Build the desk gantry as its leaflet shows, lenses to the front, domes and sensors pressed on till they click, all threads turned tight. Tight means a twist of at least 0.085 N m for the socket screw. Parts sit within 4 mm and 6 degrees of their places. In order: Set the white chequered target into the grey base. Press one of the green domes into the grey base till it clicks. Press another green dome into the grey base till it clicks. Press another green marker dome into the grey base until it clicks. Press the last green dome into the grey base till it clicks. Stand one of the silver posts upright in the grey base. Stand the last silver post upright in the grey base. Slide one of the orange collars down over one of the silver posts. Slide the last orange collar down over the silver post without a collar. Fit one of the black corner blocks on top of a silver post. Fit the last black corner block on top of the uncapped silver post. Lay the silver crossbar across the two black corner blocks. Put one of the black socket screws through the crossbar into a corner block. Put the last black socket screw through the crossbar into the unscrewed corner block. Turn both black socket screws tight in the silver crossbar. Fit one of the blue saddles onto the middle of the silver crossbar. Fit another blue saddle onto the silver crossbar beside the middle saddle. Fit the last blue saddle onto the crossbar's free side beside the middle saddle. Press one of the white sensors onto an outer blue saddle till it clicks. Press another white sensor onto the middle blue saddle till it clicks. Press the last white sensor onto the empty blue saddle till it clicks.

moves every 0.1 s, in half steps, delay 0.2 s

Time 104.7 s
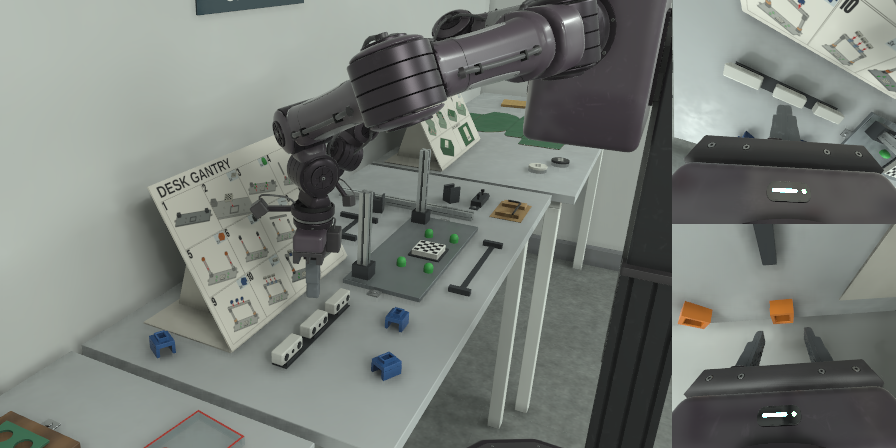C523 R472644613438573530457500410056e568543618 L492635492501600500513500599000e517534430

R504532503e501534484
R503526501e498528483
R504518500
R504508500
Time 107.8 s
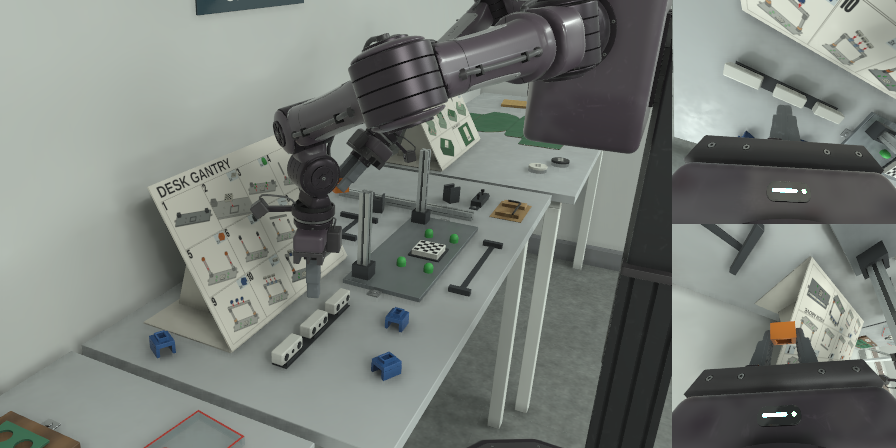C523 R503617581437573473540501408031e593525643 L492635492501600500513500599000e518534430

R534446404500448500500
R534450408500450500500
R530454415498454501500e470470477
R527468430497462499500e469476475
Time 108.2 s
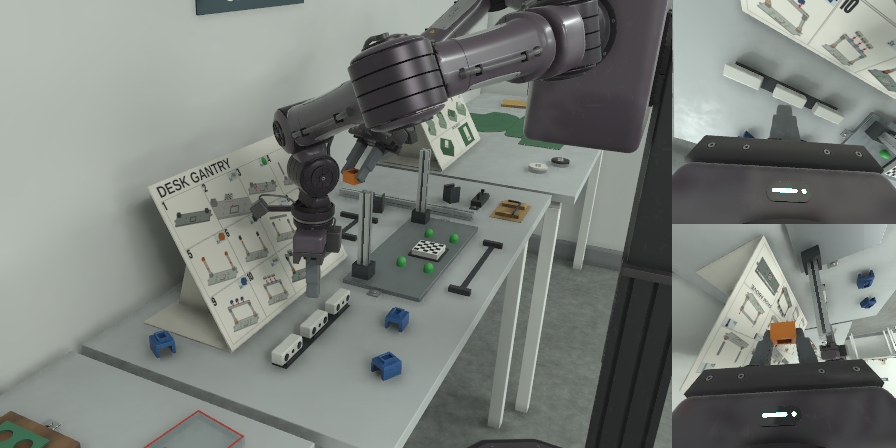C523 R510604557455573449575501434031e589516640 L492635492501600500513500599000e517534430

R521480449500472500500
R515492468500482500500
R508500485500492500500
R504502495
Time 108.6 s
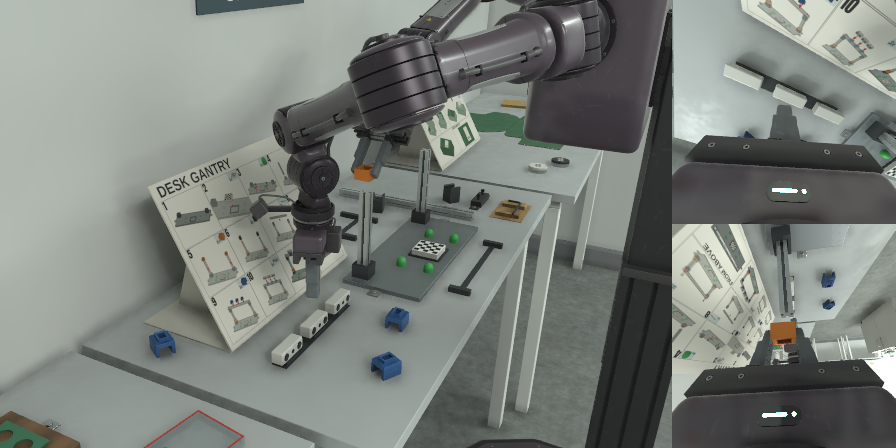C523 R514599545467573441588500452031e584512636 L492635492501600500513500599000e517534430

R503500501498500501500
hold
R503500501500500500500
hold
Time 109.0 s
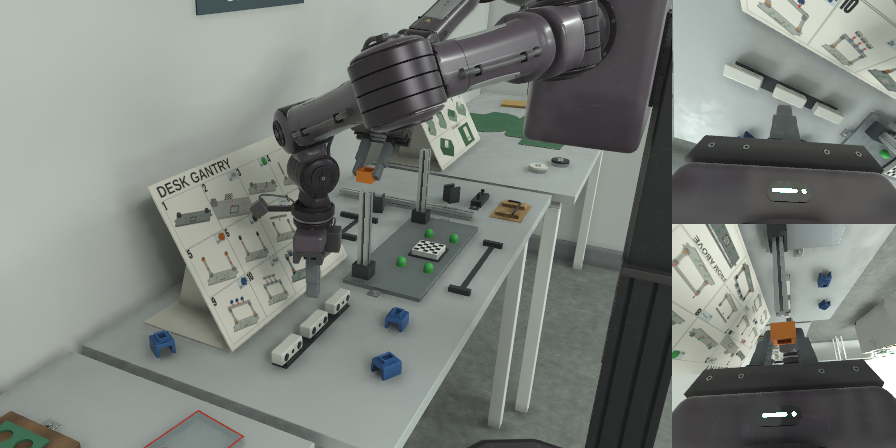C523 R515600544468573439589500454031e583513635 L492635492501600500513500599000e517534430

R503498501
hold
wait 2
R503508501
R503516501
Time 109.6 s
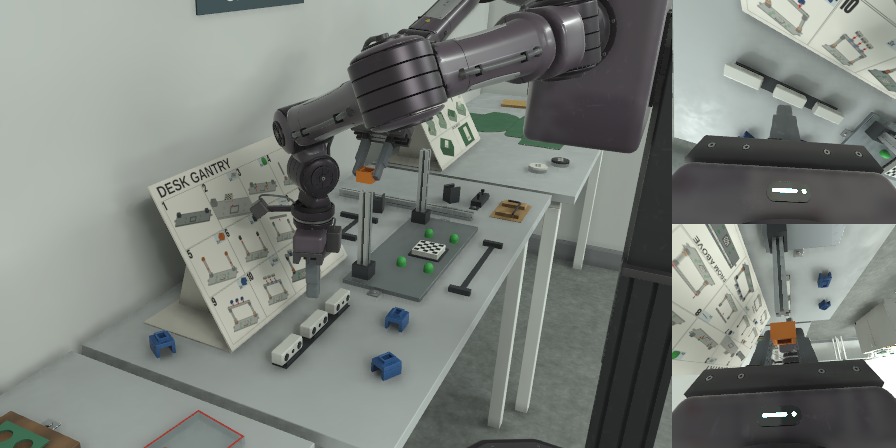C523 R515600544469573439589500454031e583513635 L492635492501600500513500599000e517534430

R503522501
R503524501
R503518501
R503512501
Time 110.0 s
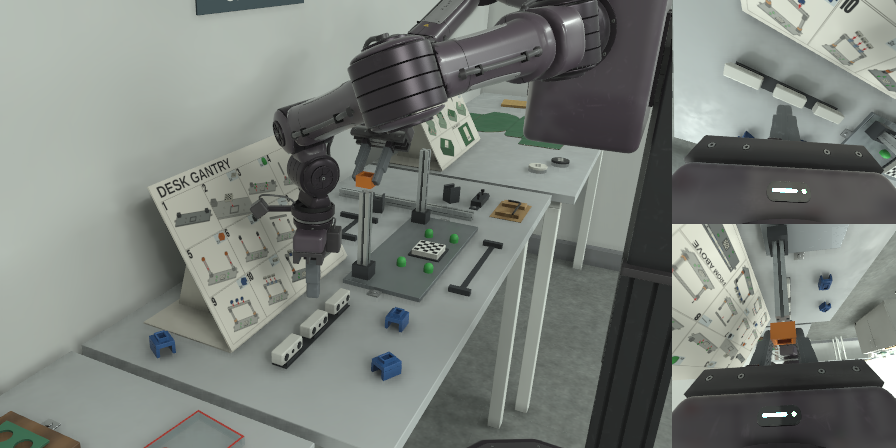C523 R515603544469573439589500454031e582515635 L492635492501600500513500599000e517534430

R503508501
hold
R503500501
hold
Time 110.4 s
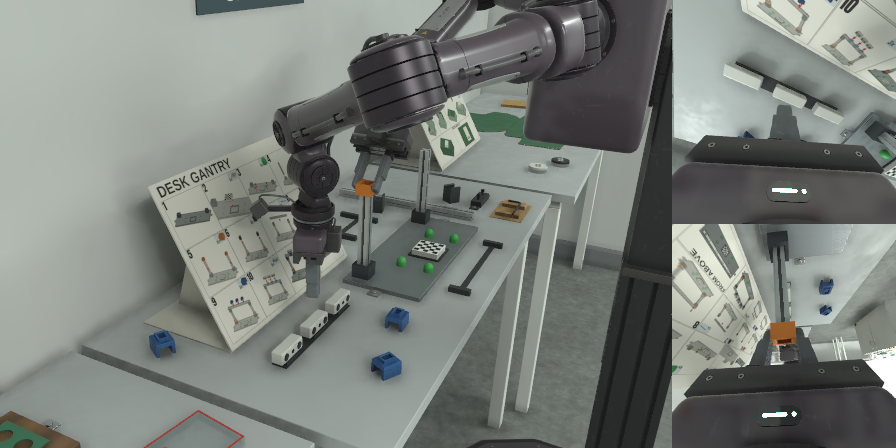C523 R515607544469573439589500454031e581517635 L492635492501600500513500599000e517534430

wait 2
R504504500
R504512500
R503524501
R503536501
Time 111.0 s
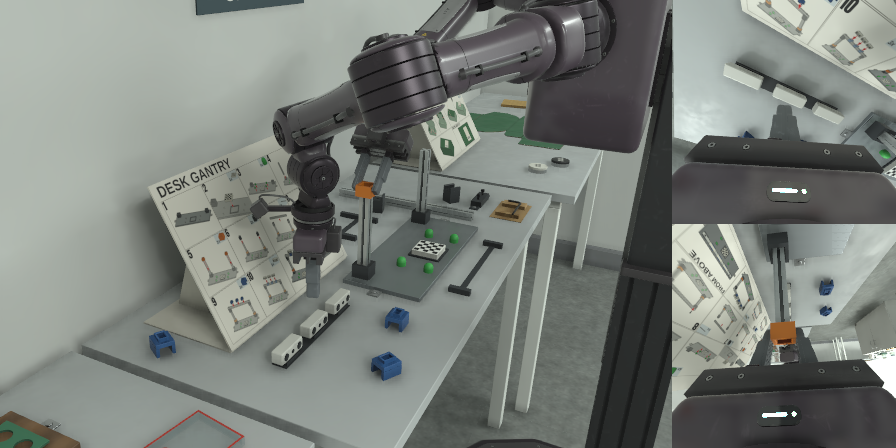C523 R515608544468573440589500454031e581518634 L492635492501600500513500599000e517534430

R503544501
R503548501501500502500
R503552501
R504552500
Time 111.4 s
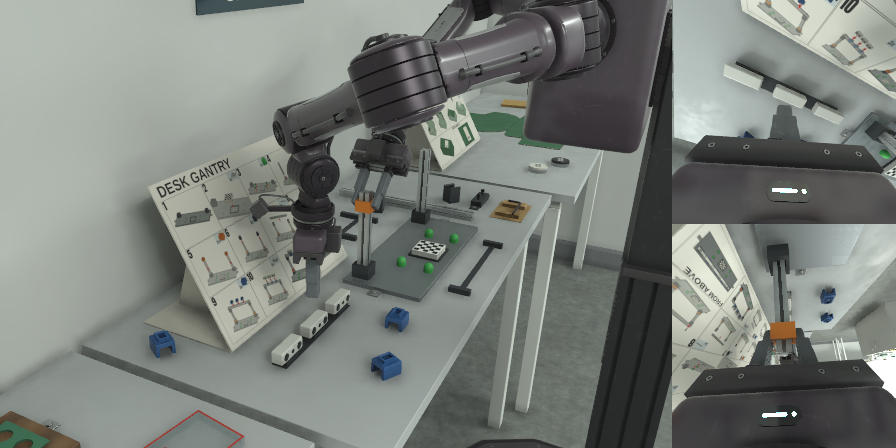C523 R515618544468573440589500454031e579524633 L492635492501600500513500599000e517534430

R503552501500500500500
R503552501
R504552500e498548492
R503550501e501548493
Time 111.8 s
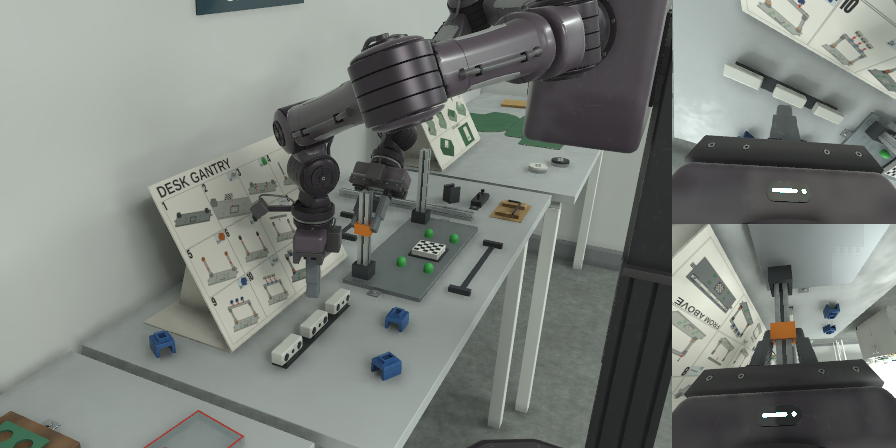C523 R515628544469573440589500454031e577530632 L492635492501600500513500599000e517534430

R504546503
R503540501
R503530501
R503520501
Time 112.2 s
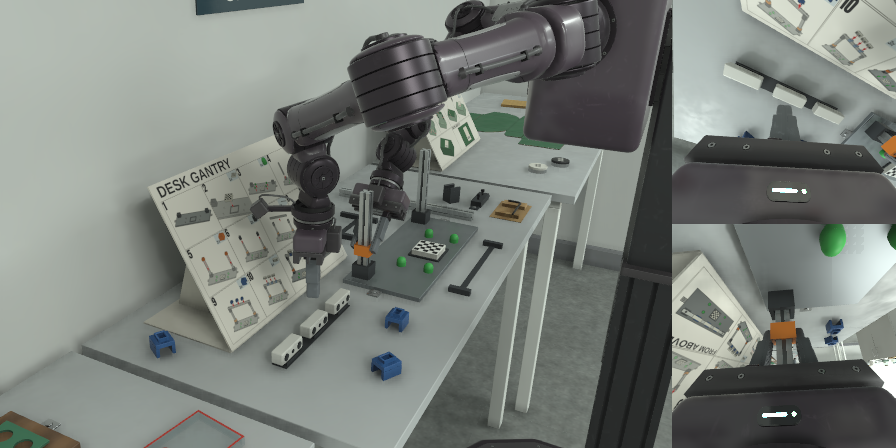C523 R515639544469573440589500454031e577539630 L492635492501600500513500599000e517534430

R503510501
R503504501
hold
hold
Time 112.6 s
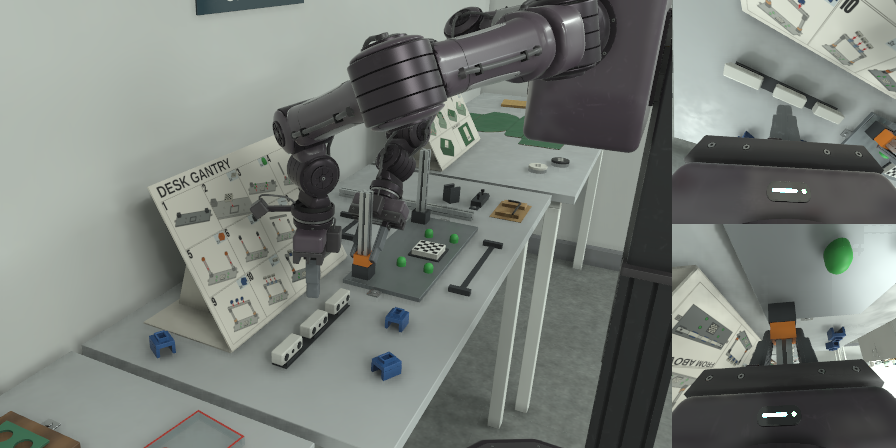C523 R515643544468573440589500454031e576542628 L492635492501600500513500599000e517534430

hold
hold
R503502501500500500525
hold
R503502501502500499500
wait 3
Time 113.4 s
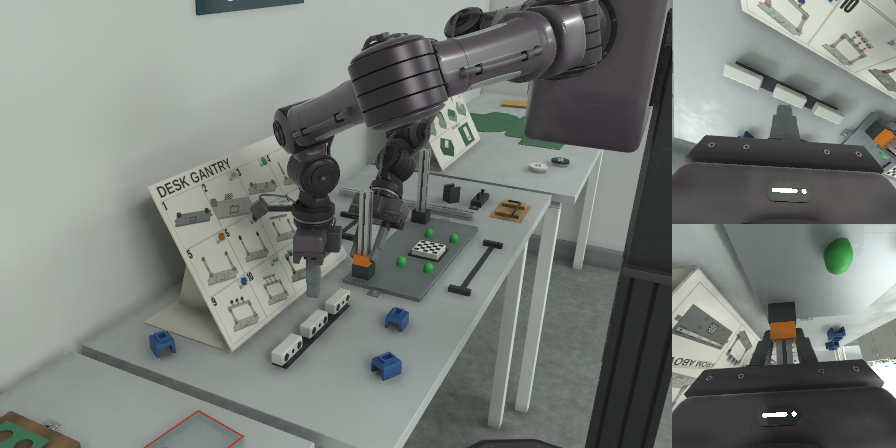C523 R515643544469573440589500454036e576542628 L492635492501600500513500599000e517534430

hold
hold
R505494504
R507486510
R512476519
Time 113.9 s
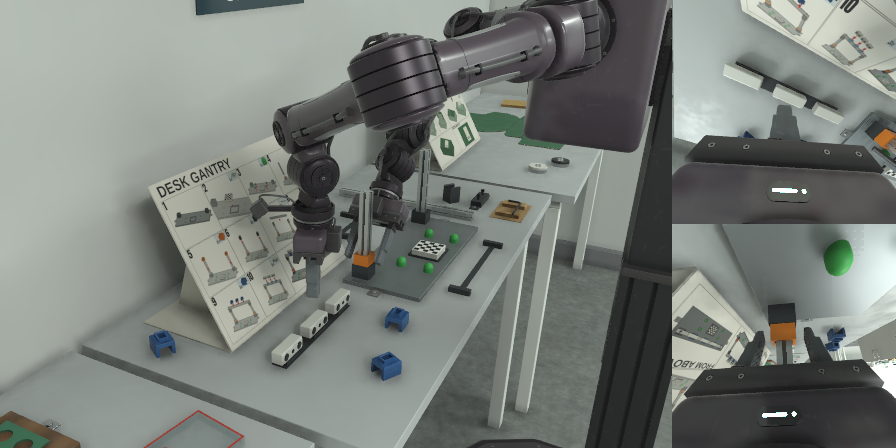C523 R515644544469574440589500454056e576542628 L492635492501600500513500599000e517534430

R515466530
R517458543500502500500e540482538
R516456557500506500500e551482543
R505462572500510500500
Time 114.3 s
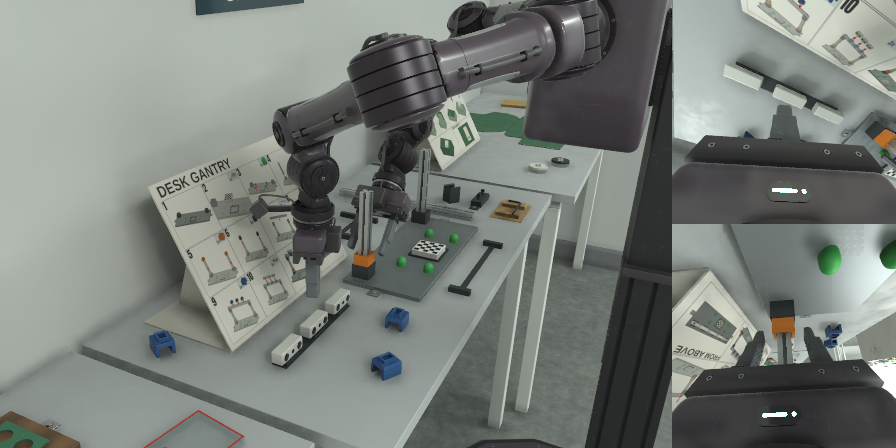C523 R517638549469574440589500454056e582538635 L492635492501600500513500599000e517534430

R493476582498516501500
R479490591498522501500
R469502597500528500500
R462508601500530500500
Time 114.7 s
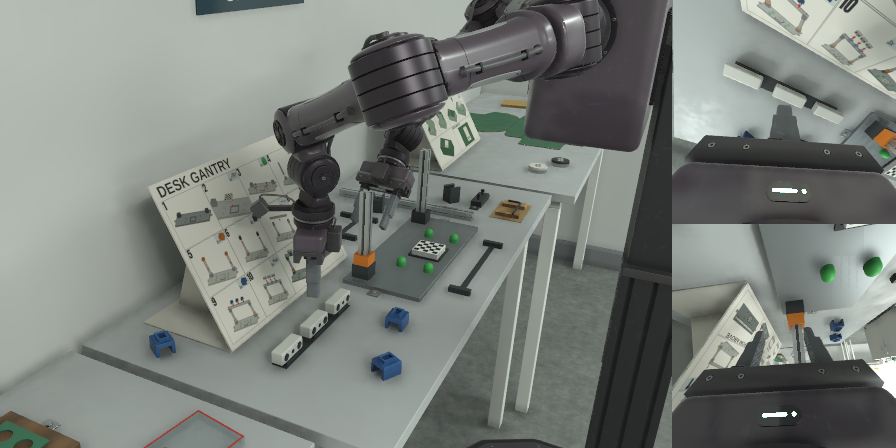C523 R517631563464573442585501447056e590534641 L492635492501600500513500599000e517534430

R462514601500530500500
R462512601500530500500
R462512601500530500500
R462512601501530502500
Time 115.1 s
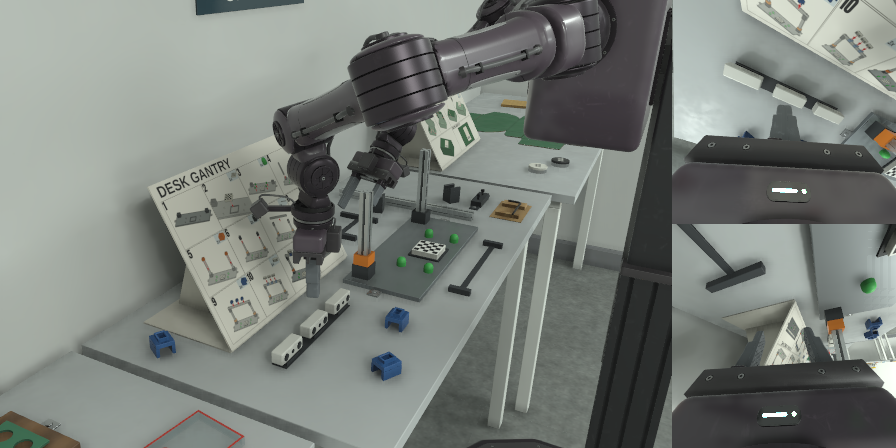C523 R509633585452573452571500430056e597535644 L492635492501600500513500599000e517534430

R460512601501530502500
R461512603500530500500
R462512601500532500500e485512492
R464512597501530502500
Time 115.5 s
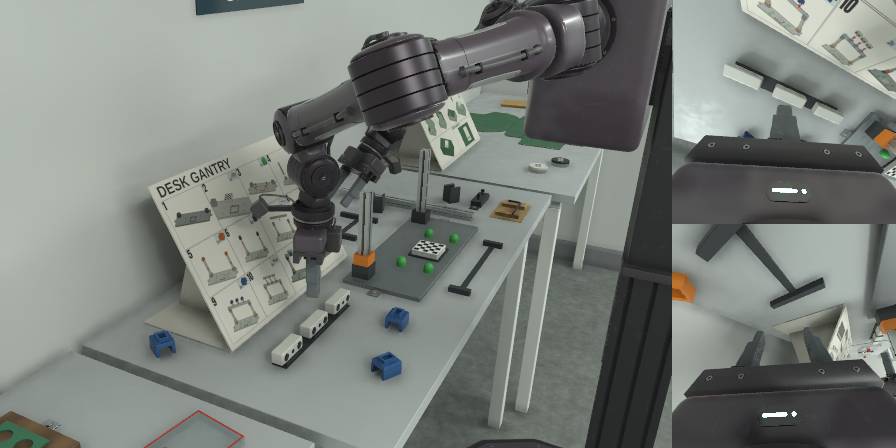C523 R499636610441573465551500414056e599539645 L492635492501600500513500599000e517534430

R467514593501528502500
R471518580500524500500
R478518563500520500500
R487518540500514500500
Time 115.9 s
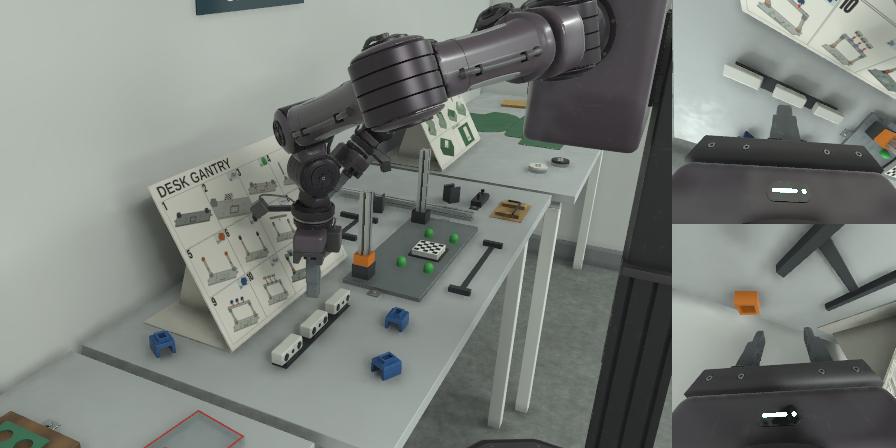C523 R490640632435573479531500405056e596542642 L492635492501600500513500599000e518534430

R493512522
R499508507
R504502503503502501500
hold
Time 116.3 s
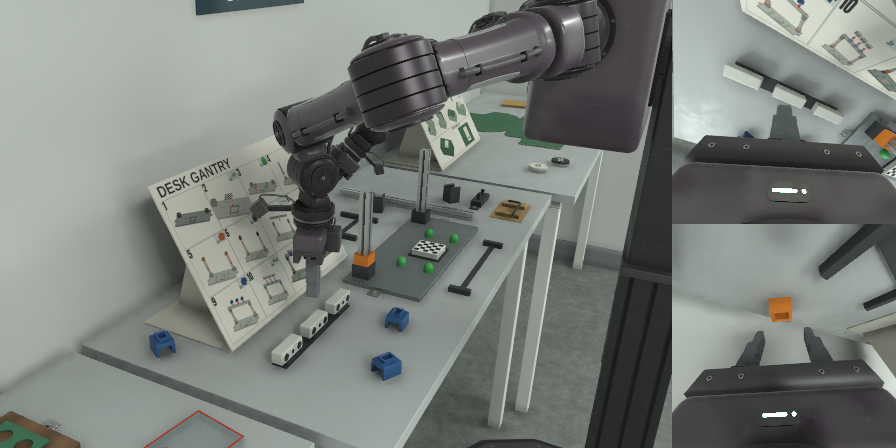C523 R487644640433573484523500403056e594546640 L492635492501600500513500599000e518534430

R502498499500500500500
hold
hold
hold
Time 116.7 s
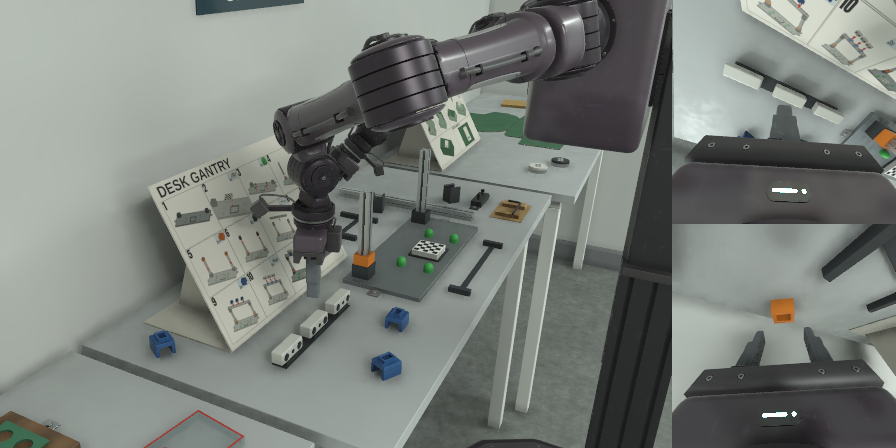C523 R487644640433573485522500403056e594546640 L492635492501600500513500599000e518534430

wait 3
R502498499
hold
hold
R504506498
R504516498
R504526498
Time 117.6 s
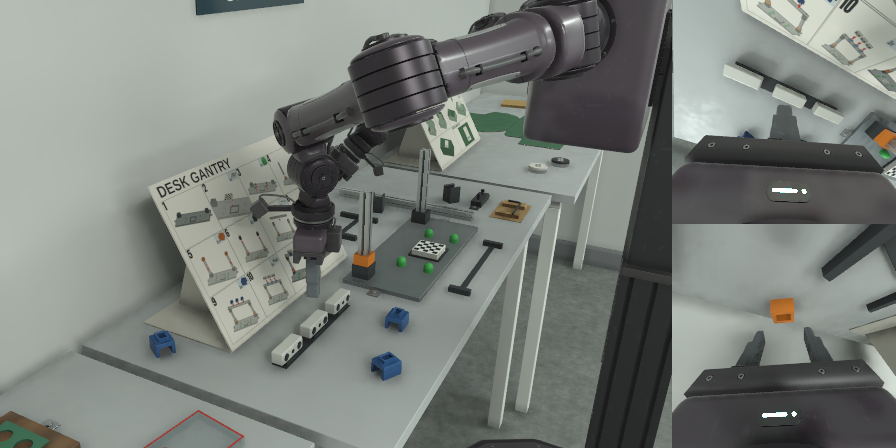C523 R487644640433573485522500403056e594546640 L492635492501600500513500599000e518534430

R502532499
R503528501
R502518499
R504508498
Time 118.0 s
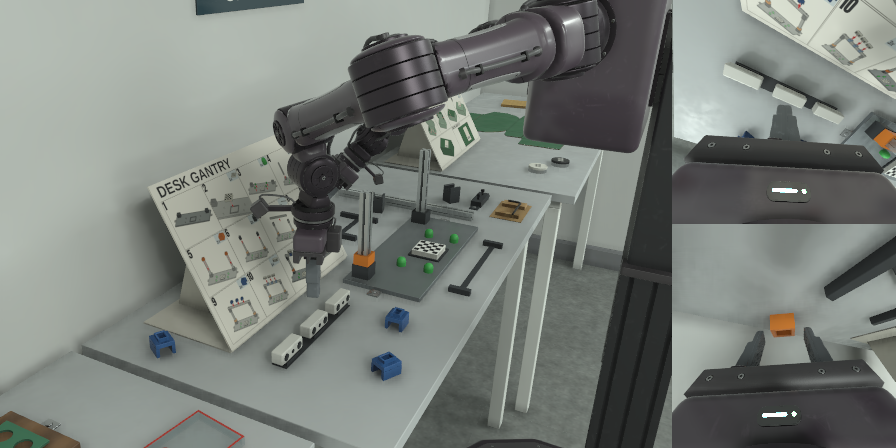C523 R487651640433573485522500403056e592551637 L492635492501600500513500599000e518534430

hold
R503498501
hold
R502498499500502500460
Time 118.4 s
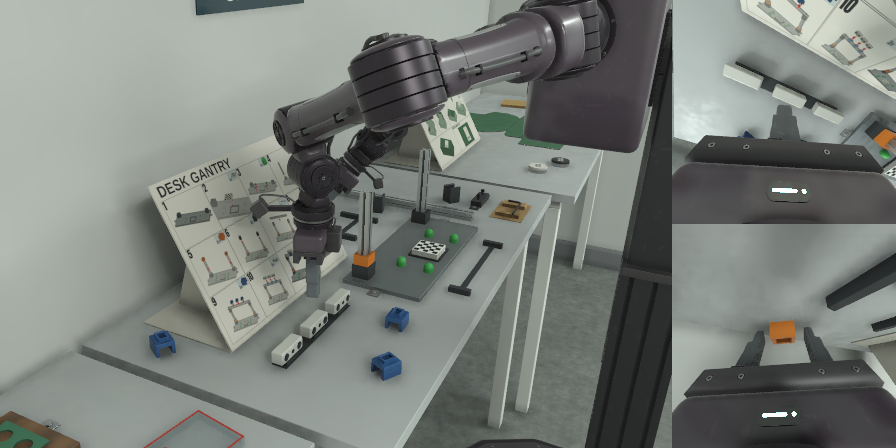C523 R487652639433573485522500403056e591552637 L492635492501600500513500599000e518534430

R504498498500502500460
R504498498500500500460
hold
R503498501500500500460
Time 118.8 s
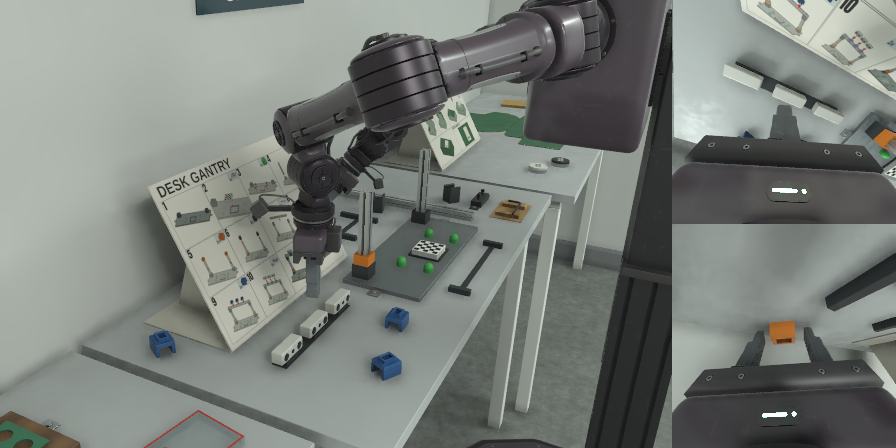C523 R488653639433573485522500402042e591552637 L492635492501600500513500599000e518534430

R503498501500500500469
R502496499
R502488499
R504478500
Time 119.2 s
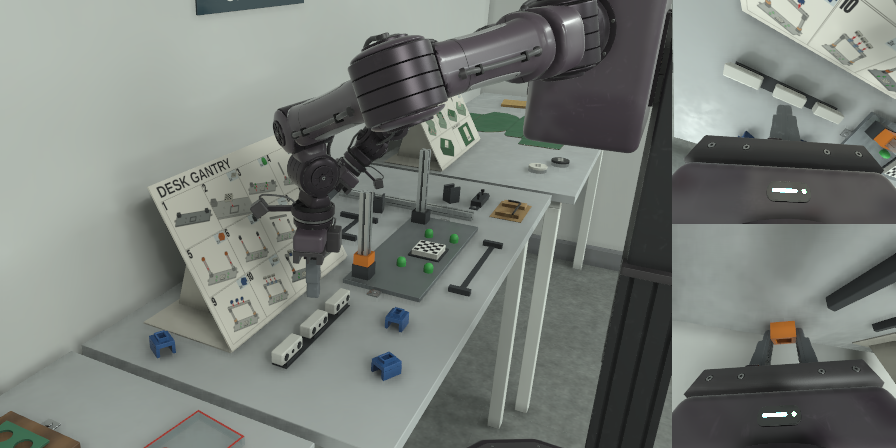C523 R488653640433573485522500402031e591552637 L492635492501600500513500599000e518534430

R508462498500498500500
R515448494500494500500
R531438491500488500500
R546434485500482500500
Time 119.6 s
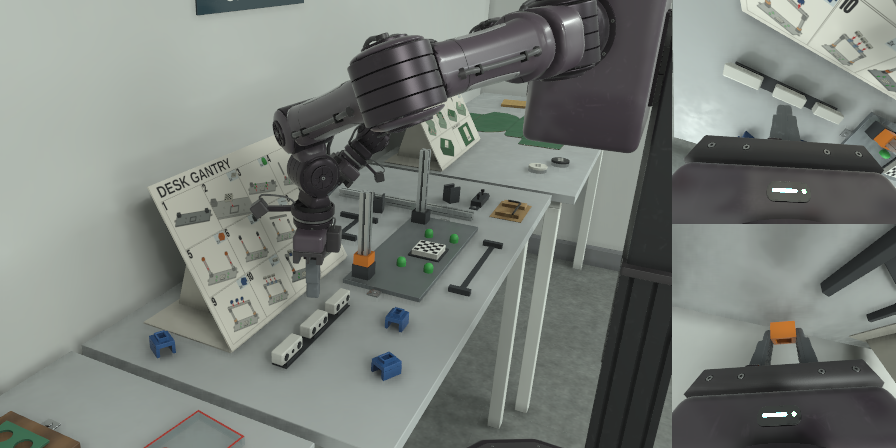C523 R488646639434573485523500403031e593548639 L492635492501600500513500599000e518534430

R561434478498476501500
R574438473498472501500
R580442472500470500500
R581442470500468500500
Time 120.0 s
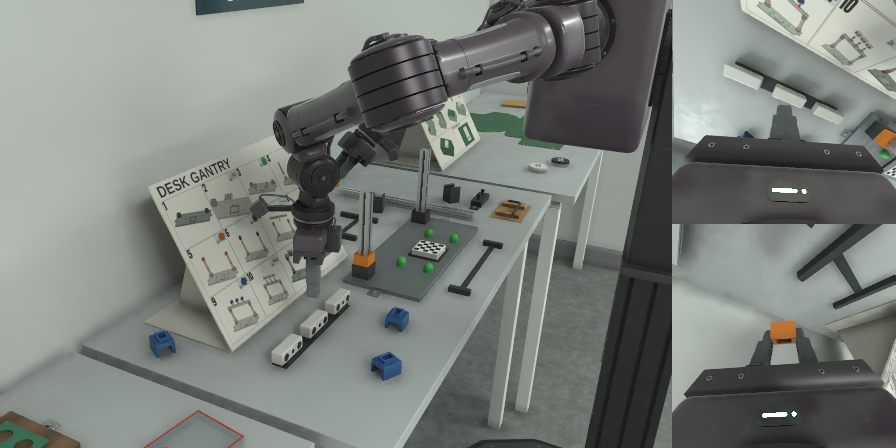C523 R499633635436573475537500407031e604537647 L492635492501600500513500599000e518534430

R583444469499468498500
R584444471499468498500
R584444471499466498500
R584444471499466498500
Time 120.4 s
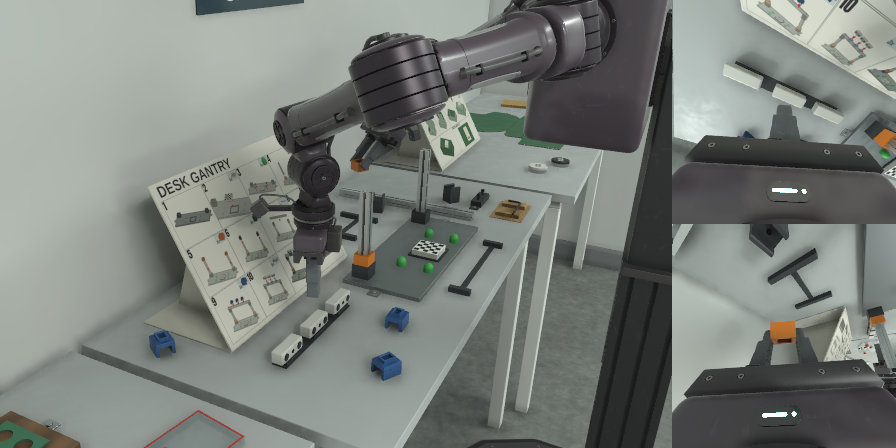C523 R519618628445573460560501420031e623526651 L492635492501600500513500599000e518534430

R585444472498468501500e563492495
R585444472498468501500e563498495
R581448474499468498500e548498493
R575454475499470498500e539500493
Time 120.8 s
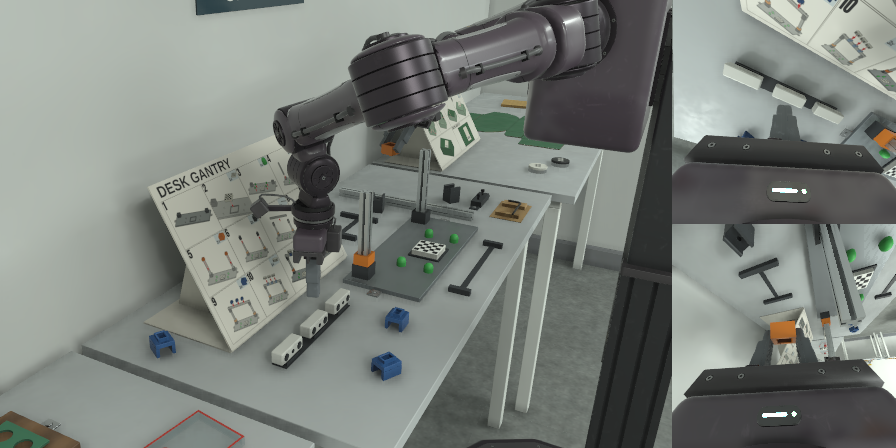C523 R537606622456573447577501436031e639524651 L492635492501600500513500599000e517534430

R563468479500476500500e532498493
R548482484500482500500
R531494491499488498500
R516500496499494498500
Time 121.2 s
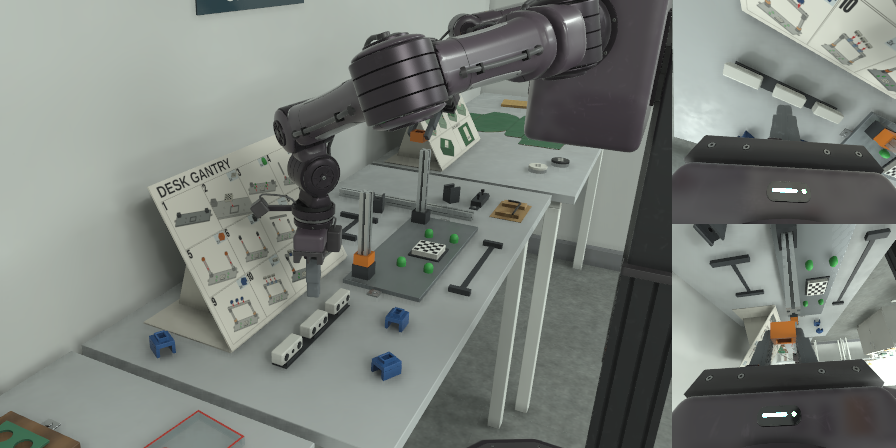C523 R550599618465573441587501450031e646524649 L492635492501600500513500599000e517534430

R506502499
hold
hold
hold
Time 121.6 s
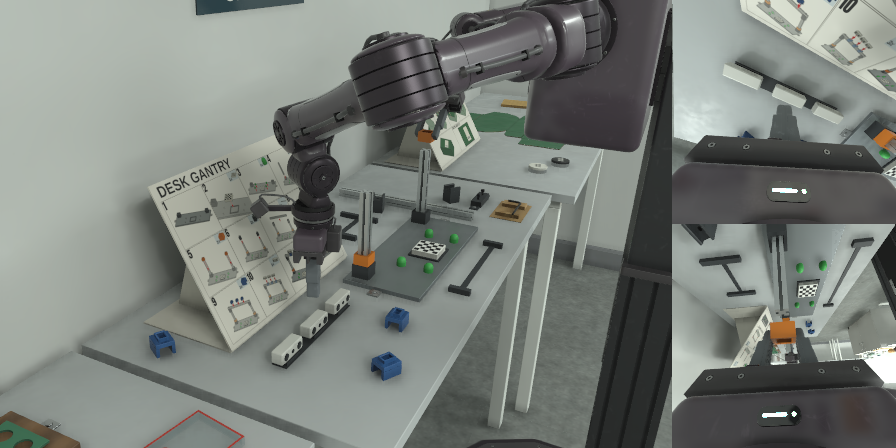C523 R553600617468573439589500454031e648524649 L492635492501600500513500599000e517534430

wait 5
R501506497
R502516499503500501500
R502524499
R504524498502500499500
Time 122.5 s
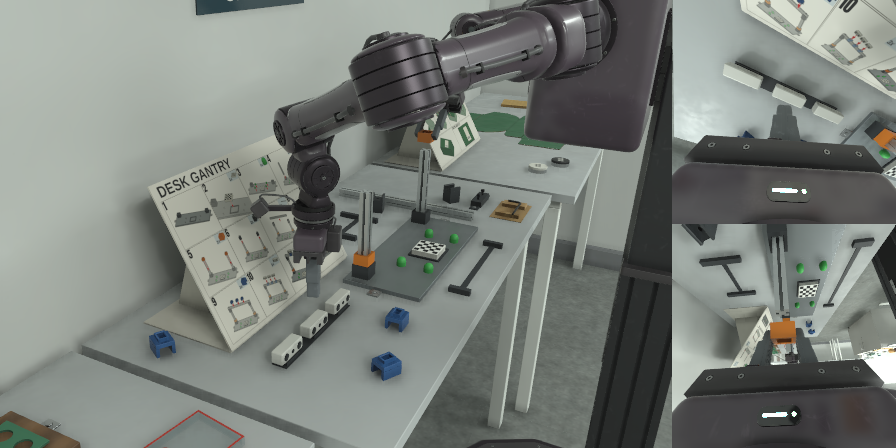C523 R553601617468573439589500454031e647524649 L492635492501600500513500599000e517534430

R504518498
R502512499
R502508499
R502504499
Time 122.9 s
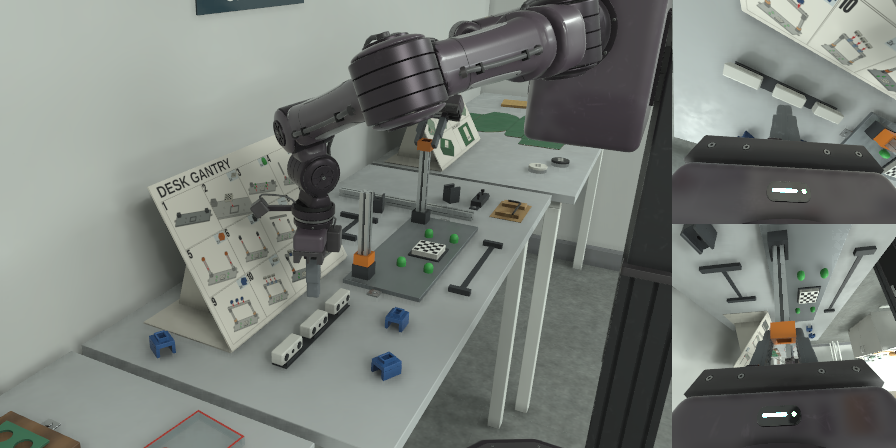C523 R553605617469574440589500454031e646524649 L492635492501600500513500599000e517534430

hold
hold
hold
R502504499
R502514499
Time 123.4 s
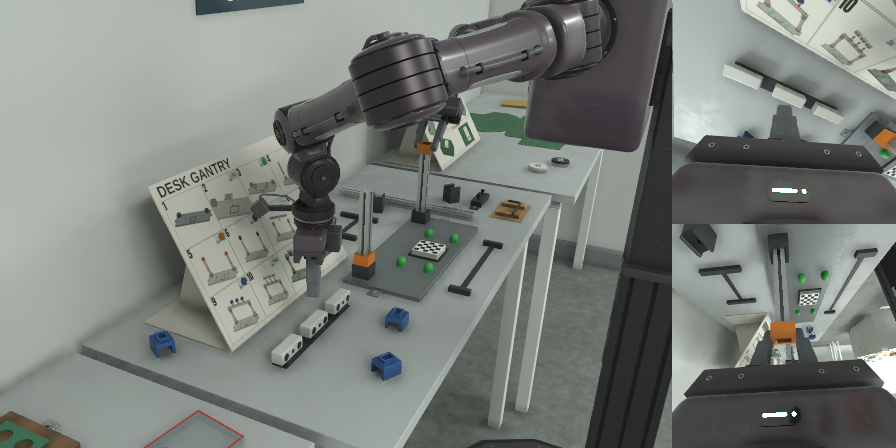C523 R553607618469574440589500454031e645524649 L492635492501600500513500599000e517534430

R502524499
R502534499
R504544498
R504550498
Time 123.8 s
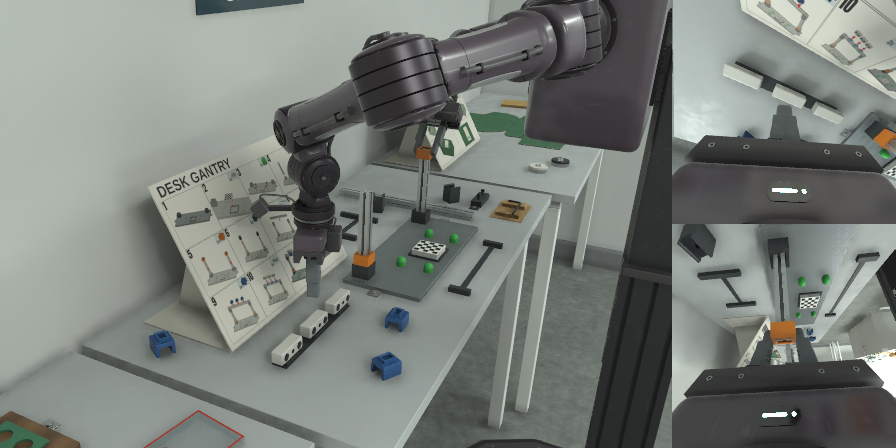C523 R553611618469574440589500454031e644525650 L492635492501600500513500599000e517534430

R502552499
R502552499
R502552499
R502552499
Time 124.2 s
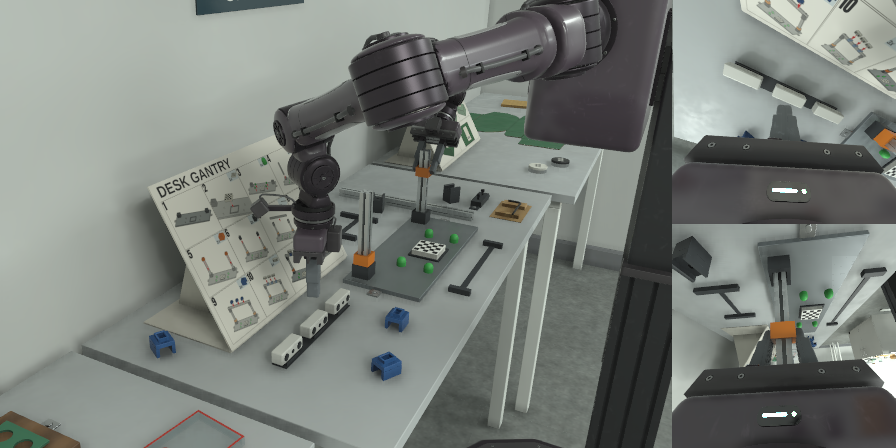C523 R553624617469574440589500454031e638527651 L492635492501600500513500599000e517534430

R504552498
R504550498
R502546499
R502540499
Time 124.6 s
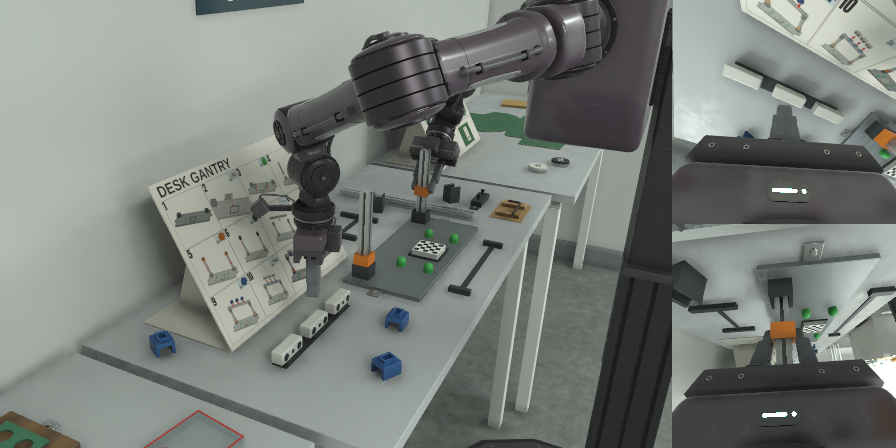C523 R553635617469574440589500454031e632531651 L492635492501600500513500599000e517534430

R502530499
R502520499
R502510499
R502504499
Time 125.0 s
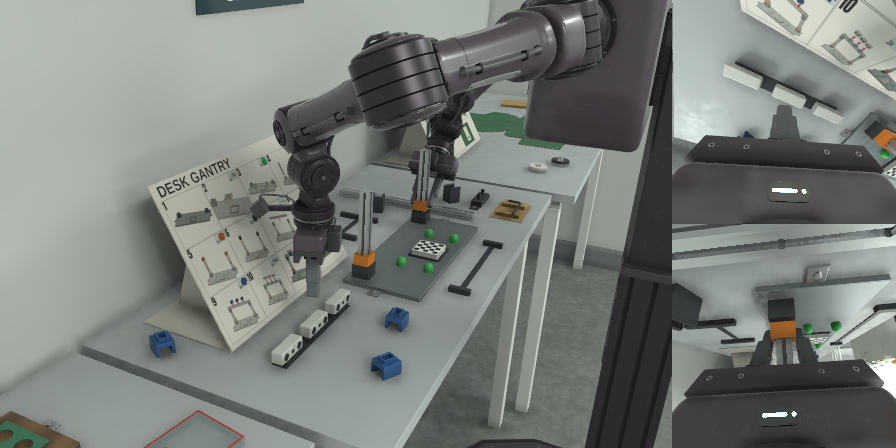C523 R553643617469574440589500454031e629534651 L492635492501600500513500599000e517534430

R502502499
hold
hold
R502502499502500499525
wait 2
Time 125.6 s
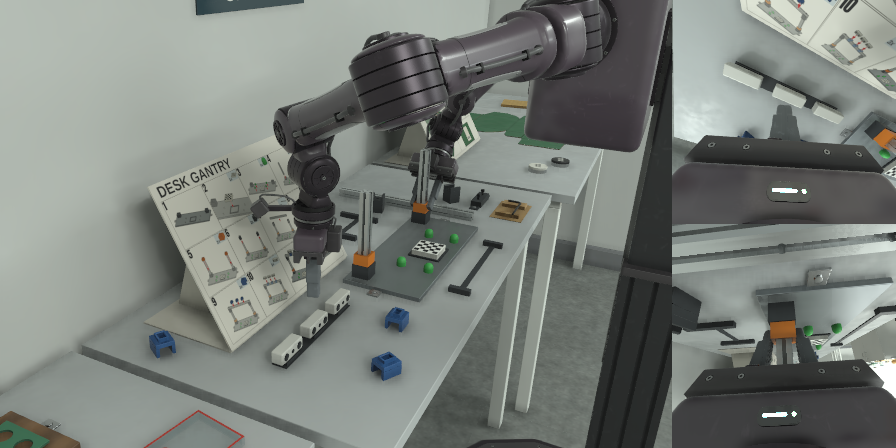C523 R553643617469574440589500454031e628535651 L492635492501600500513500599000e517534430

hold
hold
hold
R504494503
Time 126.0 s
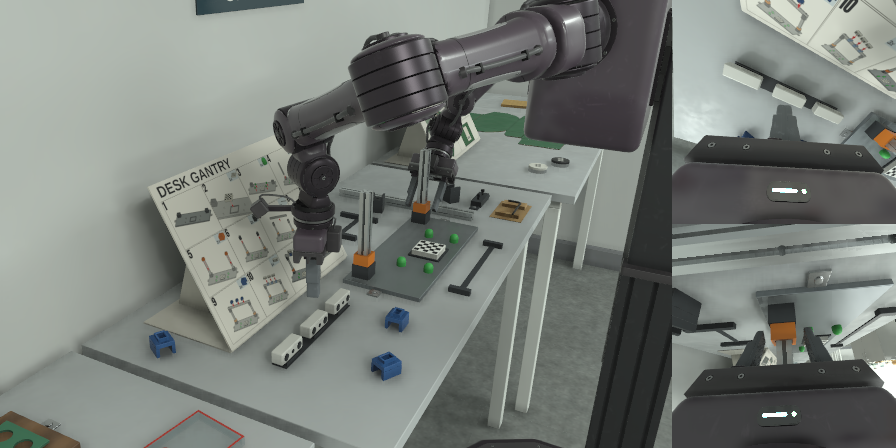C523 R553644617469574440589500454056e628535651 L492635492501600500513500599000e517534430

R506488508
R513480520502502499500
R522472534504506495500
R533470551512512489500
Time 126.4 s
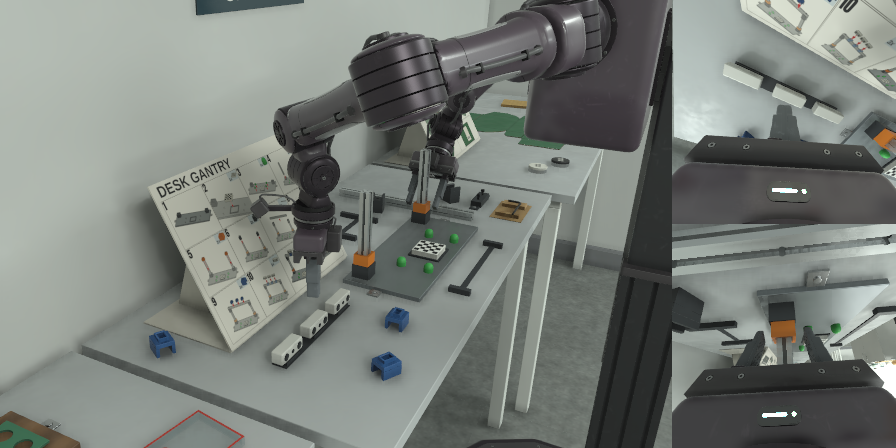C523 R554641620469575441588500453056e631533651 L492635492501600500513500599000e517534430

R542476568519520481500
R549486583528530472500
R557498594535538464500
R562508594538542460500
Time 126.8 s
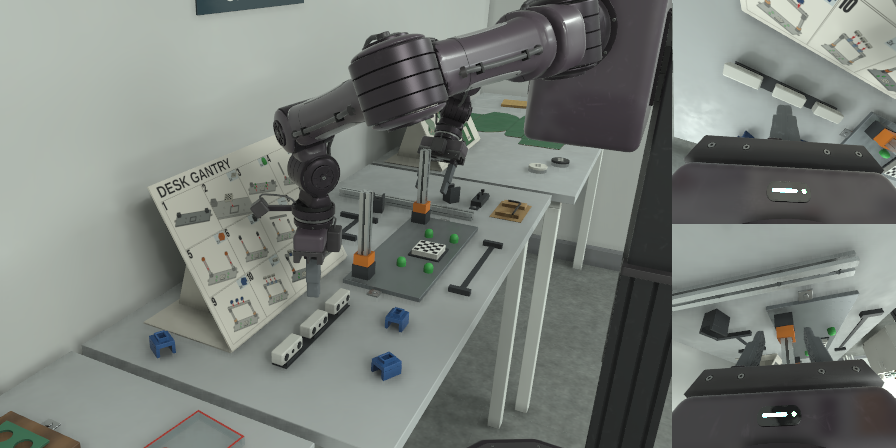C523 R561637632471584454582497443056e638530651 L492635492501600500513500599000e517534430

R561514592540544459500
R553516581536538466500
R542516564528530472500
R529516544519520481500
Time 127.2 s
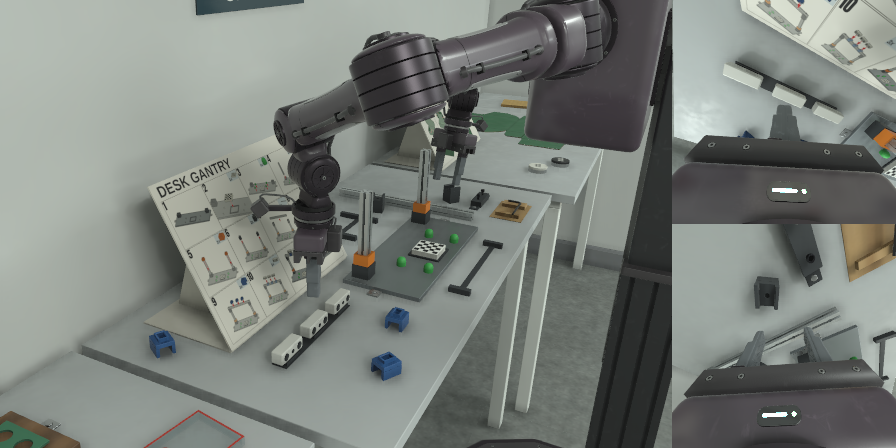C523 R575639654490599490556497417056e643528650 L492635492501600500513500599000e517534430

R515514521512510489500
R508508507506504495500
R504502500
R502500499
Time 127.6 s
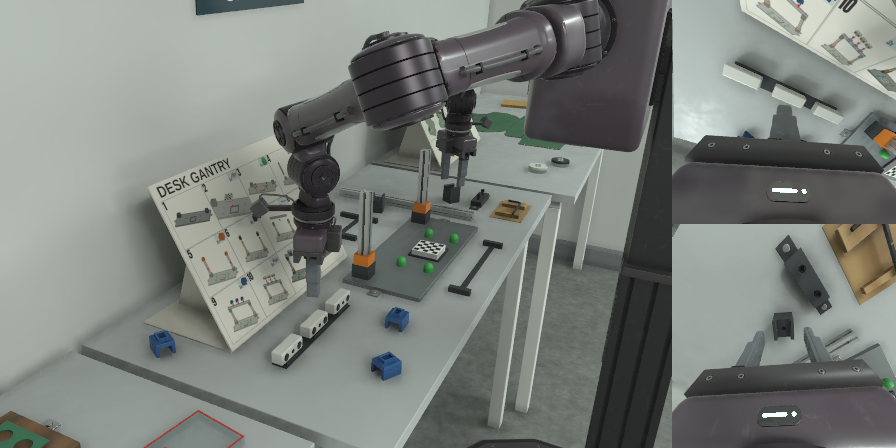C523 R579642661500600500547500412056e639528651 L492635492501600500513500599000e517534430

hold
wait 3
R499498498
hold
hold
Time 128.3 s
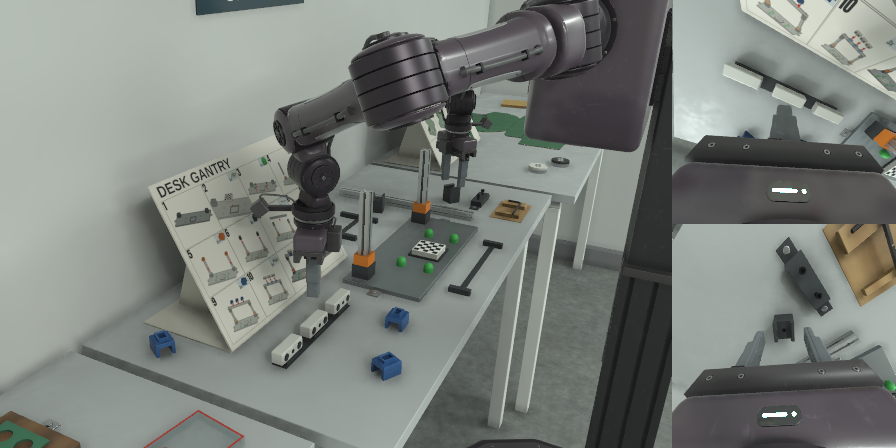C523 R580643661500600501547500412056e639528651 L492635492501600500513500599000e517534430

hold
R501506497
R501516497500502500500
R502528499e487518500
R502534499500502500500e487522500
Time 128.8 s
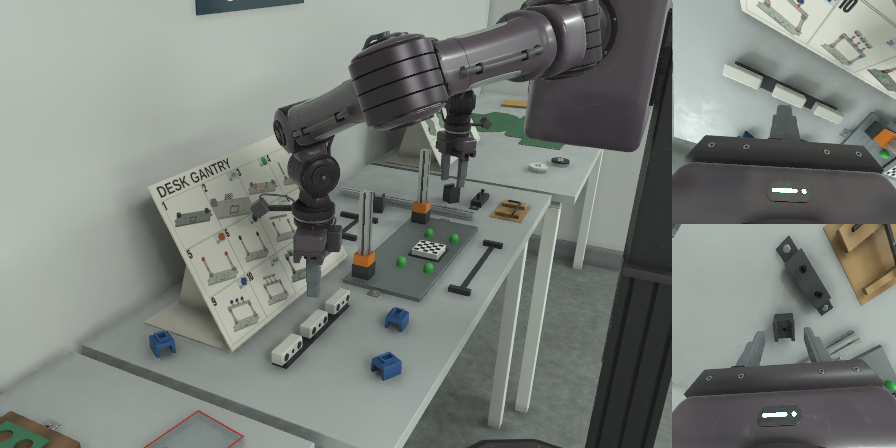C523 R579643661500600501547500412056e638528651 L492635492501600500513500599000e517534430

R502530499
R500520500500502500500
hold
hold
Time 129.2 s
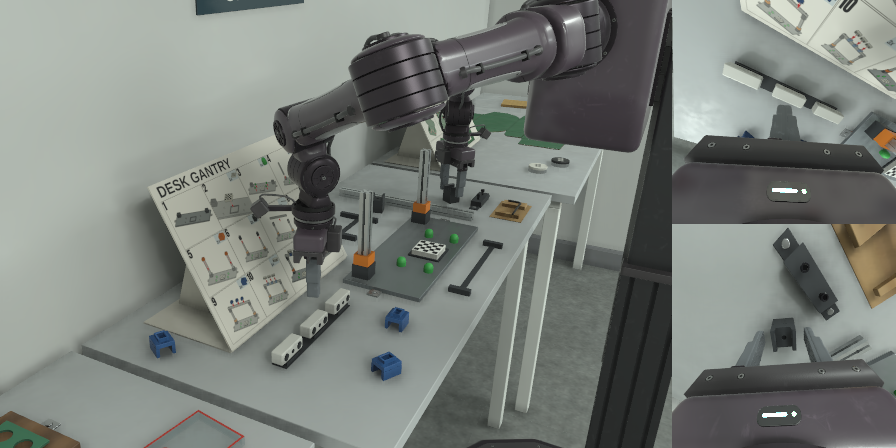C523 R579650661500600500546500411056e635532651 L492635492501600500513500599000e517534430

R501498497
hold
R502498499501500502460
R502498499501500502460
R502498499500500500460
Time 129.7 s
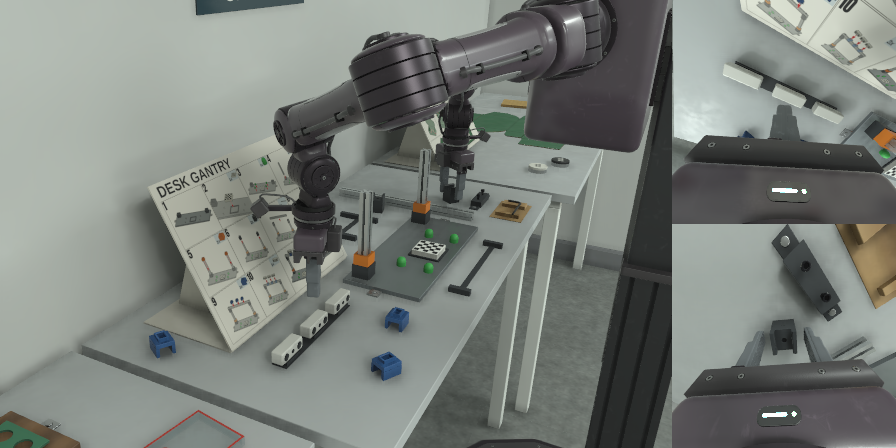C523 R579651661500600500545500411056e635532651 L492635492500600500513500599000e517534430

R502498499500500500460
R502498499500500500461
hold
hold
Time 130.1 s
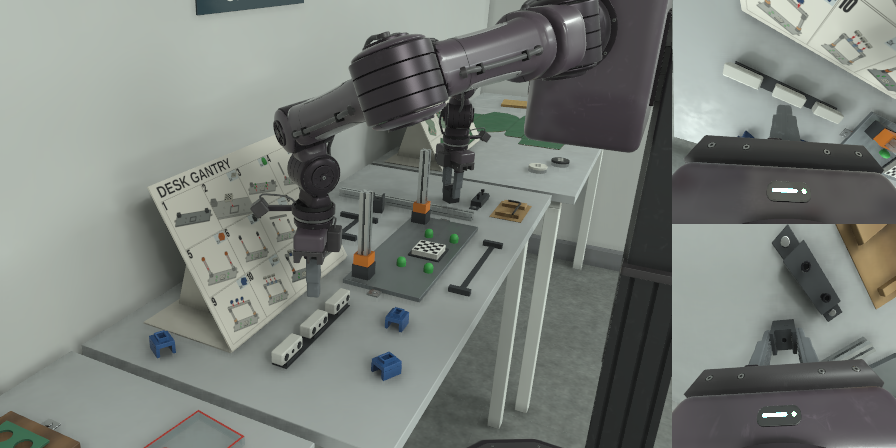C523 R579651661500600500545501411032e635532651 L492635492501600500513500599000e517534430

R501488497
R499476494500498500500
R495458489500494500500
R490440480500490500500
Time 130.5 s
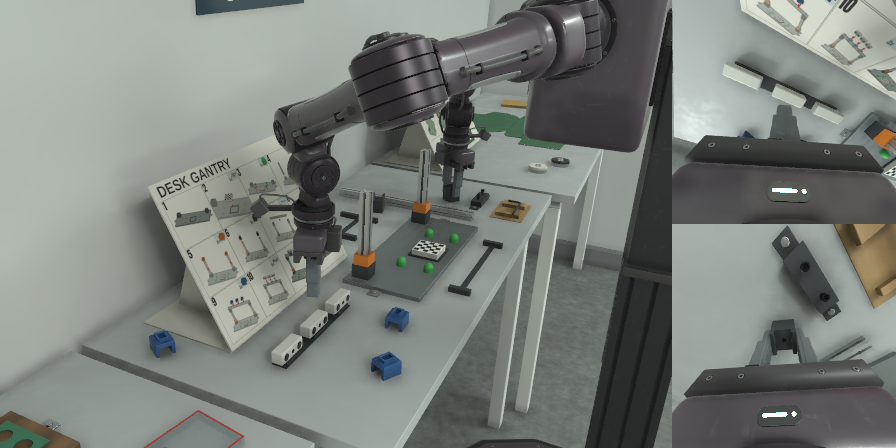C523 R579650661500600500546500411032e636532651 L492635492501600500513500599000e517534430

R481422467500486500500
R475414456500480500500
R470412450500476500500
R467412445499474498500
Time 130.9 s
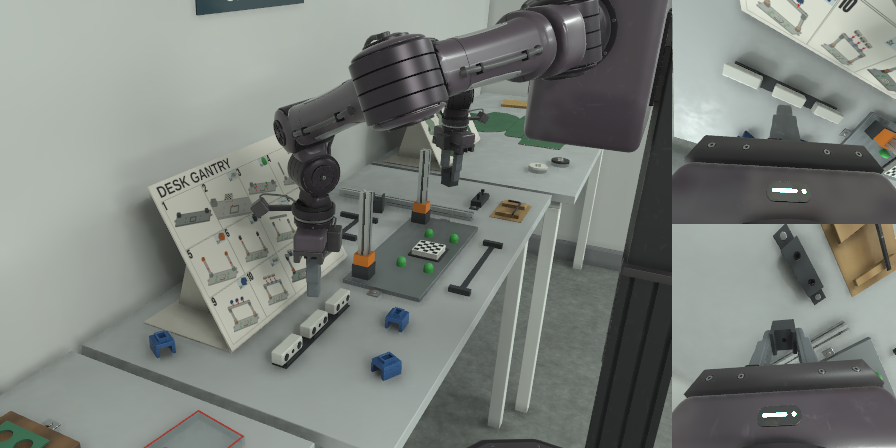C523 R575633654499600501555501417032e641528650 L492635492501600500513500599000e517534430

R465414441499472498500
R464418438499472498500
R462422434500472500500e454470503
R457428430500472500500e445452501
